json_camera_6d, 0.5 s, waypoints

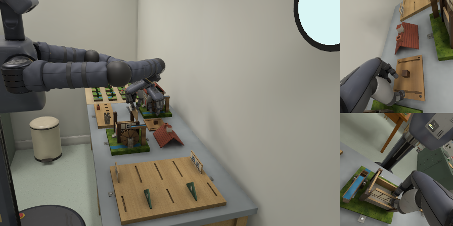R -167 -25 1280, -6 92 39, -97 3 -22, 0, tips 15 35 125, 17 51 125, 6 44 69, -10 41 61, -21 41 55. L -87 -5 1511, -7 92 38, -74 -30 60, 20, tips 15 -22 124, 16 -72 126, 7 -44 74, -10 -40 66, -21 -39 59. Base. Camera 1499, 6 -92 -39
{"right": {"position": [-0.167, -0.025, 1.280], "rotation": [0.215, 0.391, -0.895, -0.975, 0.029, -0.222], "gripper": 0.000, "thumb": [0.015, 0.035, 0.125], "index": [0.017, 0.051, 0.125], "middle": [0.006, 0.044, 0.069], "ring": [-0.010, 0.041, 0.061], "little": [-0.021, 0.041, 0.055]}, "left": {"position": [-0.087, -0.005, 1.511], "rotation": [-0.671, 0.244, -0.701, -0.739, -0.303, 0.602], "gripper": 0.020, "thumb": [0.015, -0.022, 0.124], "index": [0.016, -0.072, 0.126], "middle": [0.007, -0.044, 0.074], "ring": [-0.010, -0.040, 0.066], "little": [-0.021, -0.039, 0.059]}, "base": [0.000, 0.000, 0.000]}

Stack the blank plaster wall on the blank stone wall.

{"right": {"position": [-0.169, -0.010, 1.285], "rotation": [0.215, 0.391, -0.895, -0.975, 0.030, -0.222], "gripper": 0.000, "thumb": [0.016, 0.040, 0.123], "index": [0.017, 0.050, 0.125], "middle": [0.006, 0.044, 0.069], "ring": [-0.010, 0.041, 0.061], "little": [-0.021, 0.040, 0.056]}, "left": {"position": [-0.087, -0.005, 1.511], "rotation": [-0.671, 0.244, -0.700, -0.739, -0.303, 0.602], "gripper": 0.020, "thumb": [0.015, -0.022, 0.124], "index": [0.016, -0.072, 0.126], "middle": [0.007, -0.044, 0.074], "ring": [-0.010, -0.040, 0.066], "little": [-0.021, -0.039, 0.059]}, "base": [0.000, 0.000, 0.000]}
